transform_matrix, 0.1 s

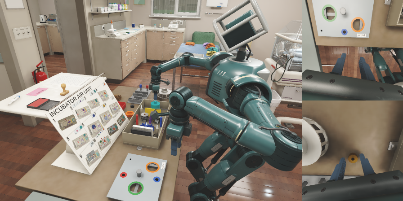R 448 -276 23, 0 0 -100, -11 99 0, 39. L 327 390 155, 0 -1 -100, -33 -94 1, 37. Base. Camera 377 952 630, 7 -89 -45, -100 -9 2
right matrix: -0.994 -0.107 0.005 0.448 -0.107 0.994 0.001 -0.276 -0.005 0.000 -1.000 0.023; gripper: 0.039
left matrix: 0.942 -0.335 -0.003 0.327 -0.335 -0.942 -0.011 0.390 0.000 0.011 -1.000 0.155; gripper: 0.037
base: 0.000 0.000 0.000

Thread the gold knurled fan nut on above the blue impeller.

right matrix: -0.994 -0.107 0.006 0.448 -0.107 0.994 0.001 -0.276 -0.006 0.000 -1.000 0.016
left matrix: 0.942 -0.335 -0.003 0.327 -0.335 -0.942 -0.011 0.391 0.001 0.011 -1.000 0.155
